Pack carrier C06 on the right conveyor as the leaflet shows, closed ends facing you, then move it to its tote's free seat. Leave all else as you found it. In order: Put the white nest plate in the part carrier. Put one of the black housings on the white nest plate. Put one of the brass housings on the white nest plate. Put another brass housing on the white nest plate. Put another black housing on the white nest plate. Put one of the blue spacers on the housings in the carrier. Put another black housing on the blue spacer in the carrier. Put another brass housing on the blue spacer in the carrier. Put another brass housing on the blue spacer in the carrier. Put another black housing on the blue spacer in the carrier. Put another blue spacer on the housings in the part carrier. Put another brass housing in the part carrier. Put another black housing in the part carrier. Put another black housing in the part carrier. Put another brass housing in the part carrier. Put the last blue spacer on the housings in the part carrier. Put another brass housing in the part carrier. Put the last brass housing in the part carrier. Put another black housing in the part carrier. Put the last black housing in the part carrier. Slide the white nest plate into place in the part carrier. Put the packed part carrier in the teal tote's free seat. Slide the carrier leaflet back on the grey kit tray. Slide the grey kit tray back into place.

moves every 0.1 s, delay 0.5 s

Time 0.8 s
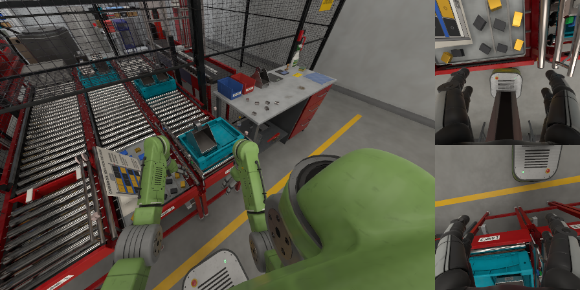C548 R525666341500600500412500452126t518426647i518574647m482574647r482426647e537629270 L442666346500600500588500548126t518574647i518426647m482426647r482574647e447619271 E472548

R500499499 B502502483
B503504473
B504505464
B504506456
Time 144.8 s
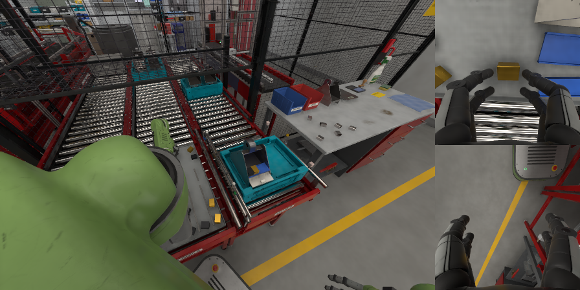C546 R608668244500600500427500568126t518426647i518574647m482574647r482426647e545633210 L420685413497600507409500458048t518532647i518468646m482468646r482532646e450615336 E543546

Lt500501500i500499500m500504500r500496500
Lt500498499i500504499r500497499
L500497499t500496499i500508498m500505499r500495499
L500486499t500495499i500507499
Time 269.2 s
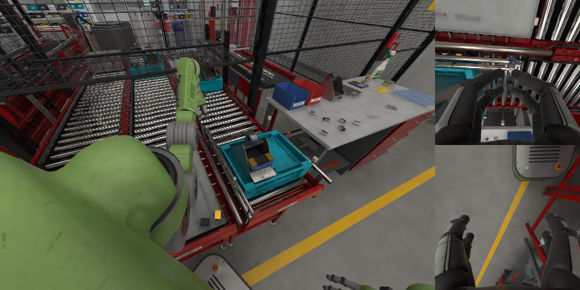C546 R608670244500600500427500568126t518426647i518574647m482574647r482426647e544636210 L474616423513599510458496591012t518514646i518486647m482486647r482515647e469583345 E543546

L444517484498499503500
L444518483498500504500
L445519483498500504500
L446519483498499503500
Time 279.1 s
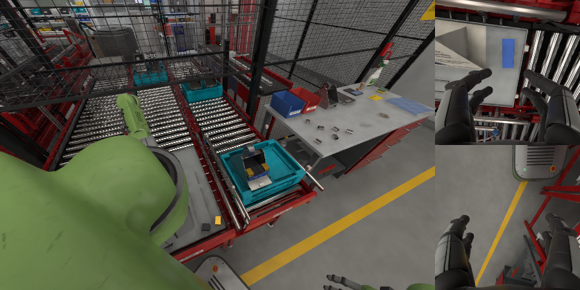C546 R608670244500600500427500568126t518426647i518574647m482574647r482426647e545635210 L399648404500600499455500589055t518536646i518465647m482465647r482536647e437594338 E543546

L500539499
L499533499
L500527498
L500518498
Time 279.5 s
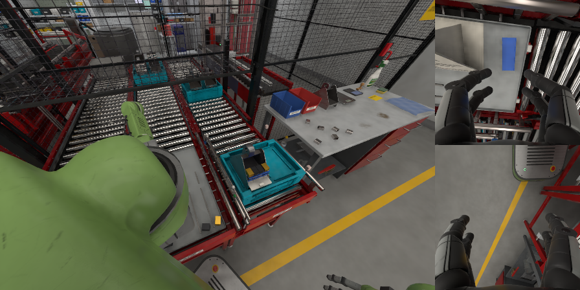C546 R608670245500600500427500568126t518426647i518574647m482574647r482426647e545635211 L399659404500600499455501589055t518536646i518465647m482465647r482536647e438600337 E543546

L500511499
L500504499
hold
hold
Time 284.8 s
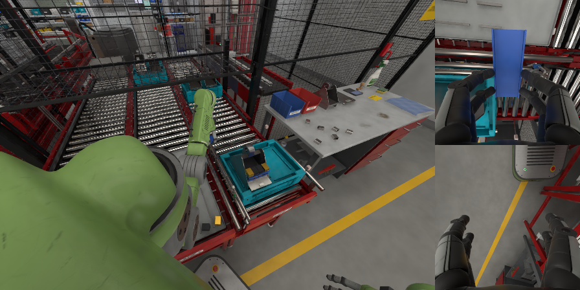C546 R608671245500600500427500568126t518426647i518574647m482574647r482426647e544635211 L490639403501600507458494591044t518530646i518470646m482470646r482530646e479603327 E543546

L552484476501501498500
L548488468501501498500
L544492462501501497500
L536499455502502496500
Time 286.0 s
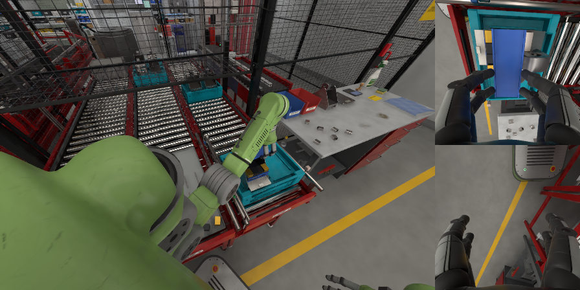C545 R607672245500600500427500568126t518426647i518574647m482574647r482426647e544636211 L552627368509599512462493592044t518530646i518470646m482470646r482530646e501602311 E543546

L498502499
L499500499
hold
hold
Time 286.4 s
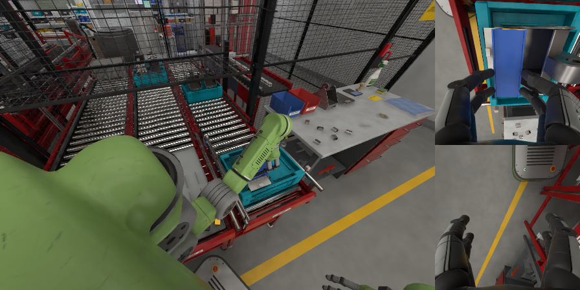C546 R608672245500600500427500568126t518426647i518574647m482574647r482426647e544636211 L556639361510599512463492593044t518530646i518470646m482470646r482530646e500613306 E543546

hold
hold
hold
L498500500
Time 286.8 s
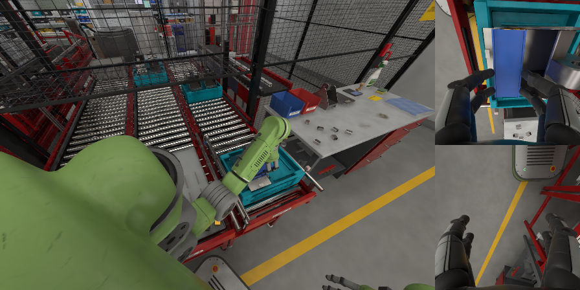C545 R608672245500600500427500568126t518426647i518574647m482574647r482426647e544636211 L556642361510599512463492593044t518530646i518470646m482470646r482530646e500615306 E543546

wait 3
L499504502500499500500
L498509504
L498509503e499504500
L499505501e498500499
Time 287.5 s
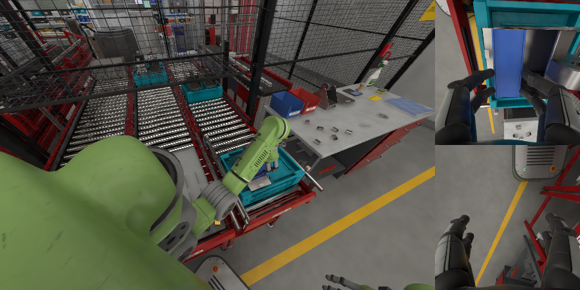C545 R608672245500600500427500568126t518426647i518574647m482574647r482426647e544636211 L555642361510599512463492593044t518530646i518470646m482470646r482530646e500615306 E543546

L498502500e499500499
L497500499e499501499
L497500498e499500499
L497500499500499501500
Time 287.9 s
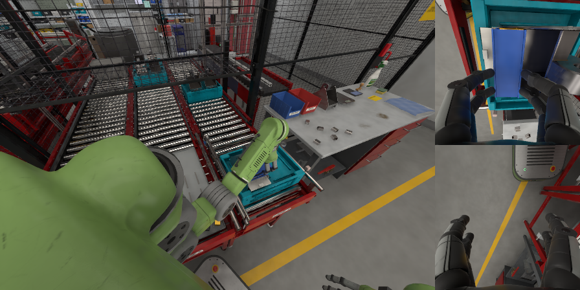C545 R608672245500600500427500568126t518426647i518574647m482574647r482426647e544636211 L555644362510599512462493592044t518530646i518470646m482470646r482530646e500617306 E543546

L498501499499499503500
L499502500499500504500
L499503500498500505500
L499503500498500505500
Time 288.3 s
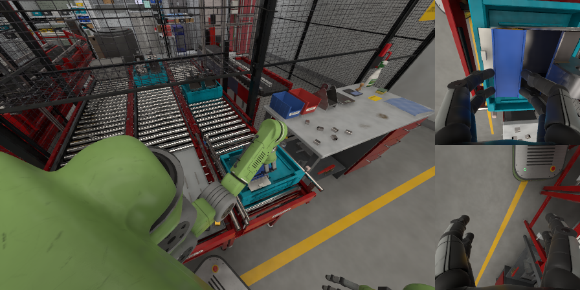C545 R608672245500600500427500568126t518426647i518574647m482574647r482426647e544636211 L555646362510599512462492592044t518530646i518470646m482470646r482530646e499617306 E543546

L499503500498499505500
L499503500498499505500
Re501501500 L499503500499500504500e504492502
L499502500e502494501
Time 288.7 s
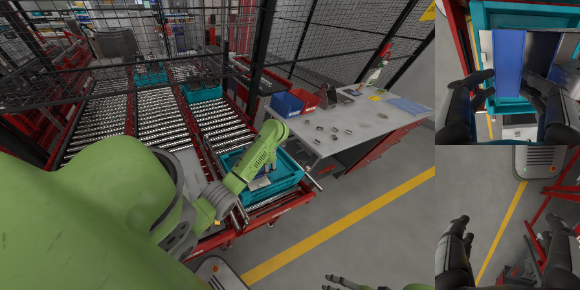C546 R607672245500600500427500568126t518426647i518574647m482574647r482426647e544636211 L554647362507599511462492592044t518530646i518470646m482470646r482530646e500616306 E543546

Le501497501
L498500500499500500500
L498501501496500499500
L498501502494500497500t500493498i500509498m500510498r500490498
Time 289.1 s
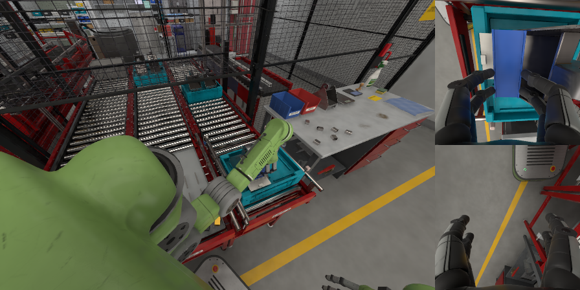C546 R607672245500600500427500568126t518426647i518574647m482574647r482426647e543636211 L554649362498600508462492592044t518530646i518470646m482470646r482530646e502613308 E543546

Lt500498500i500503500m500503500r500496500
Lt500501500i500499500m500499500r500501500
Lt500501500i500499500m500499500r500501500
Lt500502500i500498500m500498500r500502500
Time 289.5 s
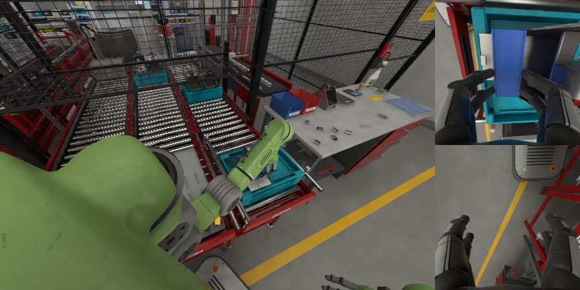C545 R607673245500600500427500568126t518426647i518574647m482574647r482426647e544637211 L555650363497600506462493592044t518530646i518470646m482470646r482530646e503611308 E543546

Lt500502500i500498500m500498500r500502500
L499500500499500500500t500502500
Lr500502500
L499497499i500499500
L499489498m500499500
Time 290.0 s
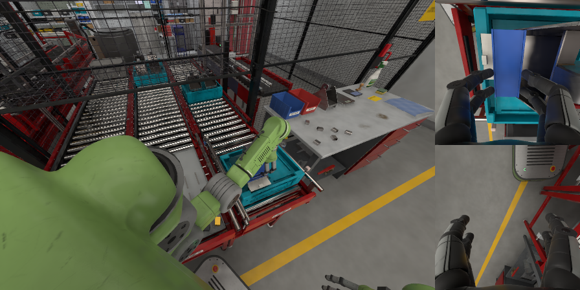C546 R607673245500600500427500568126t518426647i518574647m482574647r482426647e544637211 L555650363500600501462499593047t518532646i518468646m482468647r482531647e503610310 E543546

L499480497
L498476495
L496477492
L496484493
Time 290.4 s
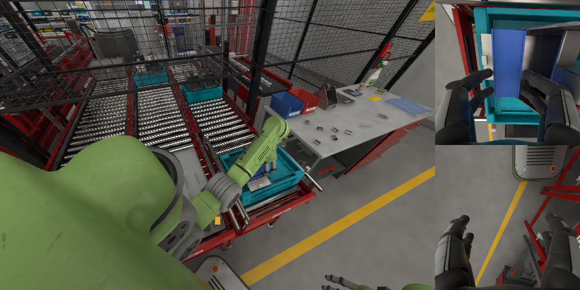C546 R607673245500600500427500568126t518426647i518574647m482574647r482426647e544637211 L555650363499600500462499593051t518534646i518467646m482467647r482533647e503610310 E543546

L497491495
L498496497500500500500
hold
hold
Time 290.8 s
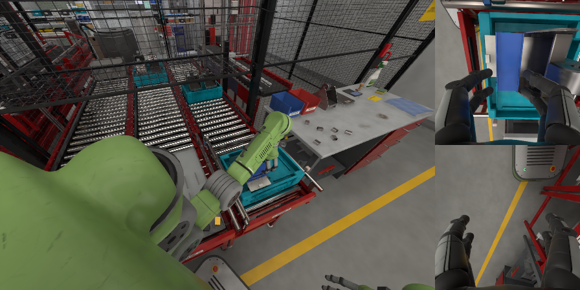C546 R607673245500600500427500568126t518426647i518574647m482574647r482426647e544637211 L554643362500600501462499593052t518534646i518466646m482466647r482534647e503605310 E543546

hold
hold
L500488503t500495500i500505500m500505500r500495500
L502478509501501500500
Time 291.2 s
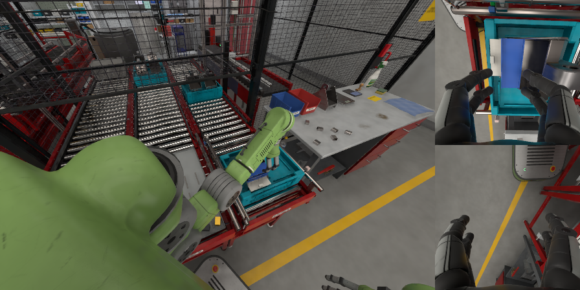C545 R608673245500600500427500568126t518426647i518574647m482574647r482426647e544637211 L553638360500600501462499593052t518534646i518466646m482466647r482534647e502602308 E543546

L504477518501502500500m500505500r500495500
L504480526501503500500t500498499i500504499m500504499r500495499
L494484532501503500500t500494499i500509498m500510498r500490498
L481488534501503500500t500499500i500502500m500502500r500498500
L466493534500503499500t500496500i500506499m500506499r500494499
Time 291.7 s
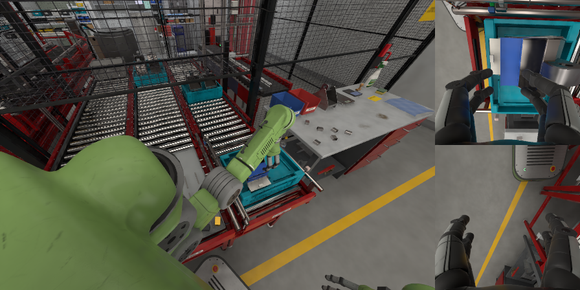C545 R608673245500600500427500568126t518426647i518574647m482574647r482426647e544637211 L554635361500600501462499593048t518532646i518468646m482468647r482532647e502601309 E543546

L455496534501503499500t500503501i500496501m500496501r500505501
L450500530501503500500
L450503523500503500500
L455507512500503500500
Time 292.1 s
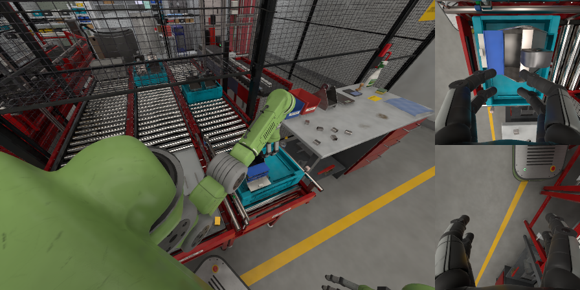C545 R607673245500600500427500568126t518426647i518574647m482574647r482426647e544637211 L554628372499600502466498594039t518528646i518473646m482473646r482526646e506592317 E543546

L461511500500502501500
L469516484500502501500
L477521471499502500500
L483527467499502500500e487529472
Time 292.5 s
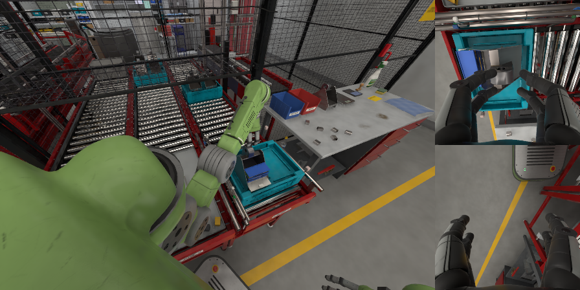C546 R608673244500600500427500568126t518426647i518574647m482574647r482426647e544637210 L534626388500600502471498596039t518528646i518473646m482473646r482527646e499590323 E543546

Re501501501 L488532469499502501500e490533475
L493533478
L497529488
L499523495
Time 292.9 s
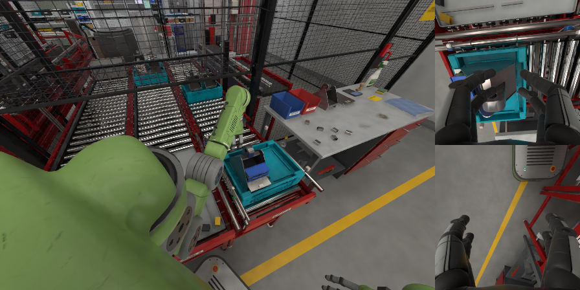C546 R608673244500600500427500568126t518426647i518574647m482574647r482426647e544637210 L518633385501600502475499597041t518528647i518472646m482472646r482528646e490594319 E543546

L499516498
L499507499
hold
L499499498
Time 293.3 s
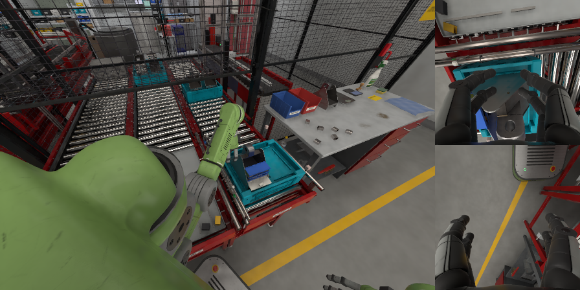C545 R608671245500600500427500568126t518426647i518574647m482574647r482426647e544635211 L513644375500600501477499597041t518528647i518472646m482472646r482528646e485605308 E543546

hold
Re500499500 L500499499e500498500
R500495499e500494500 L500494500e500494501
R500487499e500488500 L499487499e500488501
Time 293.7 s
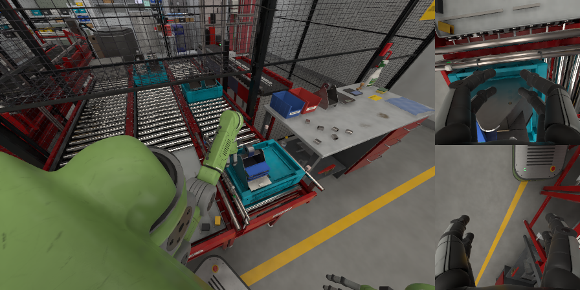C546 R608671245500600500427500568126t518426647i518574647m482574647r482426647e544635211 L513650374500600500477500597041t518528647i518472646m482472646r482528646e484611306 E543546

R499479499e501482500 L499480499e500482501
R499476499e501478500 L499476499e501478501
R499476499e501477500 L499475499e501477501
R499478499e501478500 L500477499e500478501
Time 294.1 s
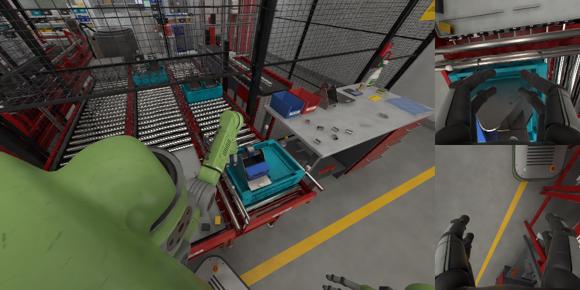C546 R608671245500600500427500568126t518426647i518574647m482574647r482426647e544636211 L513650374500600500477500597041t518528647i518472646m482472646r482528646e484611306 E543546

R500479500e501479500 L500479499e500479501
R500481500e501480500 L500481499e500481500
R500487499e499485499 L499487499e499485499
Re499493499 Le499493499
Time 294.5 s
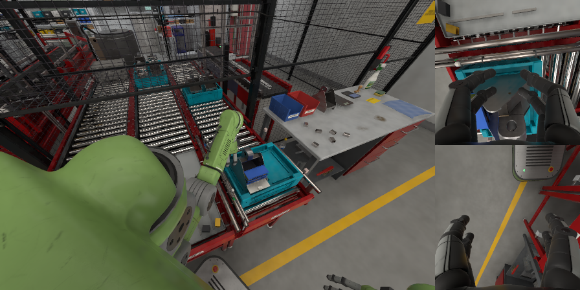C546 R608670245500600500427500568126t518426647i518574647m482574647r482426647e544636211 L513649374500600500477500597041t518528647i518472646m482472646r482528646e484612307 E543546

hold
L500499499
hold
hold
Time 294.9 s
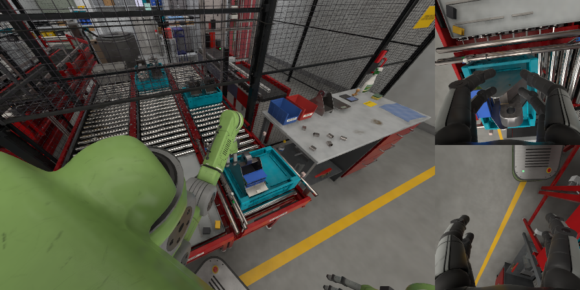C545 R608670245500600500427500568126t518426647i518574647m482574647r482426647e544636211 L513650374500600500477500597041t518528647i518472646m482472646r482528646e484611307 E543546

B499499500
R499499499 B495491500
B489479500
B482467500
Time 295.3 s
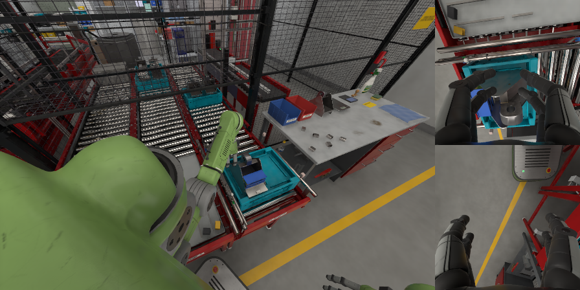C546 R608671245500600500427500568126t518426647i518574647m482574647r482426647e544635211 L513650374500600500477500597041t518528647i518472646m482472646r482528646e484611306 E543546

B477457499
B474451499
B473449499
B473451499
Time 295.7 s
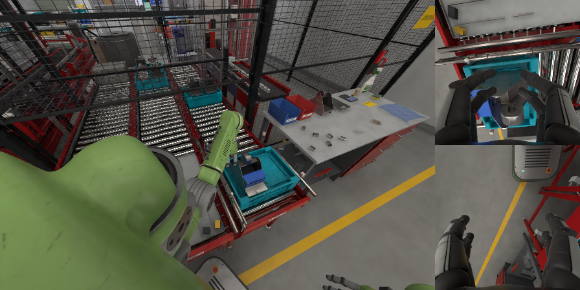C546 R608671243500600499427501568126t518426647i518574647m482574647r482426647e544635209 L513651373500600500477500597041t518528647i518472646m482472646r482528646e484610305 E543546

B477458499
B482468500
B489479500
B495491500
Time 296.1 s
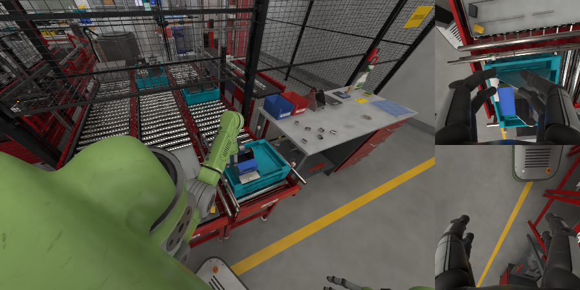C545 R608671244500600500427500568126t518426647i518574647m482574647r482426647e543635214 L513650373500600501477499597041t518528647i518472646m482472646r482528646e483610309 E543546

hold
hold
hold
hold
